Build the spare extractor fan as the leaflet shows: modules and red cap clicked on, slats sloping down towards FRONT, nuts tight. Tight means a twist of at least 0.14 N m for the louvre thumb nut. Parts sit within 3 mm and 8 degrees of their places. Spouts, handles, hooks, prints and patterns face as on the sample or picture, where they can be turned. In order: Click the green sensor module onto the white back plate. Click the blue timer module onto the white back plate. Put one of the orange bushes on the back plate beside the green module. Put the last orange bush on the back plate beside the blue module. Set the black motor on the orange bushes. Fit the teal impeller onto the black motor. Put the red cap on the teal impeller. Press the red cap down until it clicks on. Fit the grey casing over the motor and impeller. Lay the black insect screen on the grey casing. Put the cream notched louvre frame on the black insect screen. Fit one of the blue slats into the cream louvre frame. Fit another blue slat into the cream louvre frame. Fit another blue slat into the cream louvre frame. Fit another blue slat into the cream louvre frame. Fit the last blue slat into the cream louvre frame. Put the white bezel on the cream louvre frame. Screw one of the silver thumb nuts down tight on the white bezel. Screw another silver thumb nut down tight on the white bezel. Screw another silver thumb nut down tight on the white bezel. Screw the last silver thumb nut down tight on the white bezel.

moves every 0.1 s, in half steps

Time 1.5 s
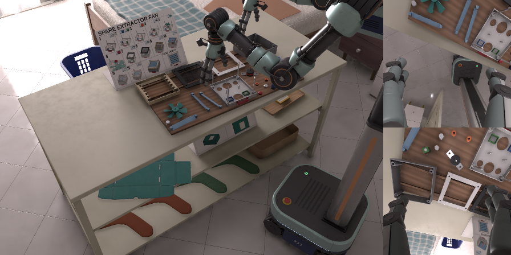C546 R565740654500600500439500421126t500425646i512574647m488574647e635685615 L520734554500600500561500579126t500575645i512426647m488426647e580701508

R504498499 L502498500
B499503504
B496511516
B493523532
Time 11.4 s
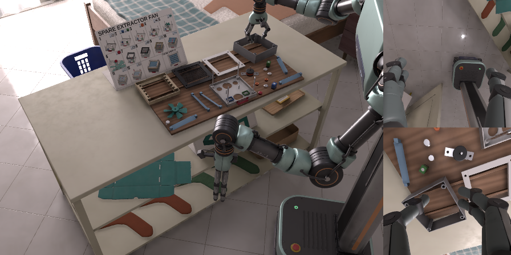C546 R577761658500600500402500481045t500463646i512524647m488524647e644702616 L522757439500600500520500598126t500575645i512426647m488426647e596724424

R555502488500540500500t500512500i500496500m500496500
R553506488500540500500t500512500
R548512487498540500500t500503499i500496499m500496499
R544516488498540500500t500503500i500499500m500499500
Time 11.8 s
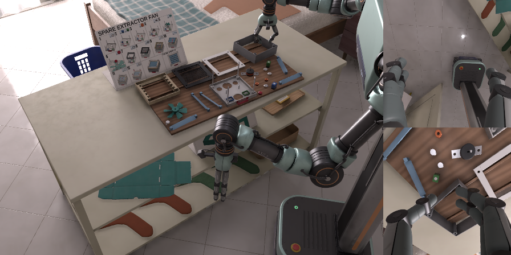C546 R587762656500600500400500507031t500474646i512522647m488522647e658699620 L522756439500600500520500598126t500575645i512426647m488426647e596724424

R543522488500538500500t500503500
R537526492500534500500i500501500m500501500
R527526494500530500500t500502500i500501500m500501500
R517524494500524500500
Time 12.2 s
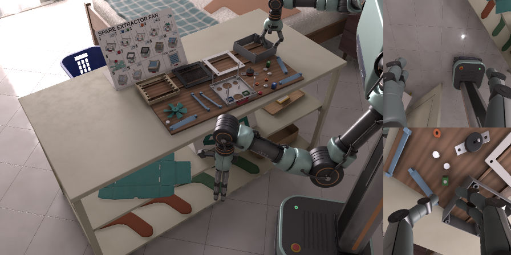C546 R594769655500600500406500535028t500477646i512522647m488522647e665696622 L522756439500600500520500598126t500575645i512426647m488426647e596724424

R513528495500516500500
R511534495500510500500
R509544496
R507550496
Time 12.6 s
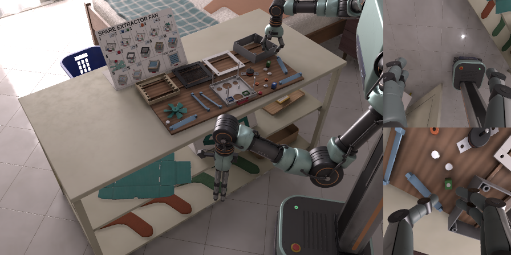C546 R596778654500600500409500541028t500477646i512522647m488522647e666700619 L522757439500600500520500598126t500575645i512426647m488426647e596724425

R503548497
R502540498
R502532498
R502524498
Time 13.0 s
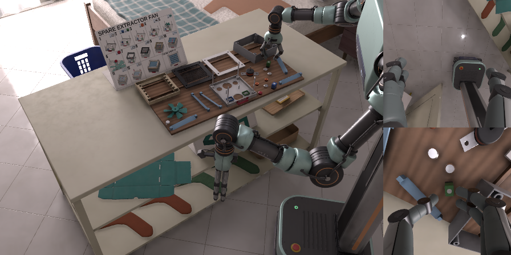C546 R596786654500600500409500541028t500477646i512522647m488522647e663706615 L522757439500600500520500598126t500575645i512426647m488426647e596724425

R502518498
R502510500
hold
hold
R502498498
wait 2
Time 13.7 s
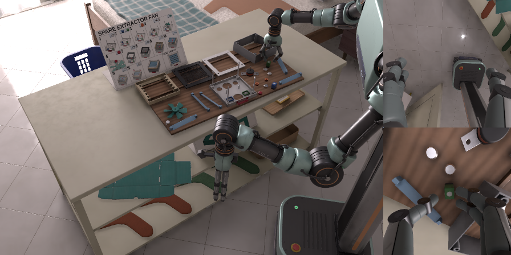C546 R596789654500600500409500540028t500477646i512522647m488522647e661707614 L522757439500600500520500598126t500575645i512426647m488426647e596724425

R502502498
R500510498
R500518498
R500524500
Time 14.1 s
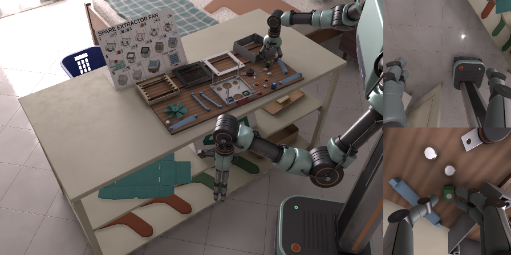C546 R596791654500600500409500541028t500477646i512522647m488522647e660709612 L522757439500600500520500598126t500575645i512426647m488426647e596724425

R502520498
R502510498
R502504500
R502500498
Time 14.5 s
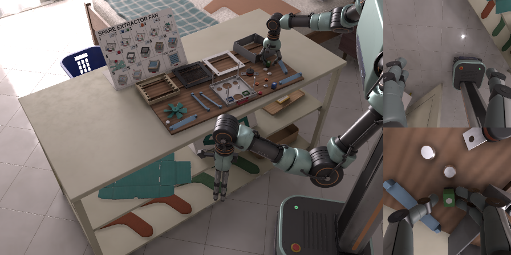C546 R596795654500600500409500541028t500477646i512522647m488522647e658710611 L522757439500600500520500598126t500575645i512426647m488426647e596724425

hold
Rt500505500i500496500m500496500
Rt500506500i500495500m500495500
Ri500495500m500495500
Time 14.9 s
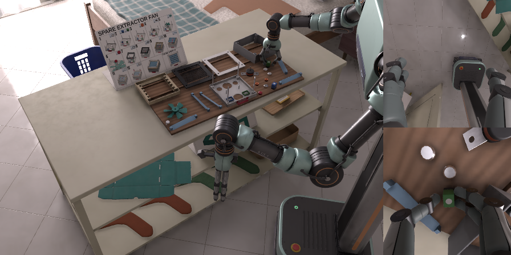C546 R596795654500600500409500540021t500481646i512519647m488519647e658710611 L522757439500600500520500598126t500575645i512426647m488426647e596724425

Rt500506500i500495500m500495500
Rt500506500i500495500m500495500
Rt500506500i500495500m500495500
Rt500505498i500496499m500496499
Rt500515493i500489495m500489495
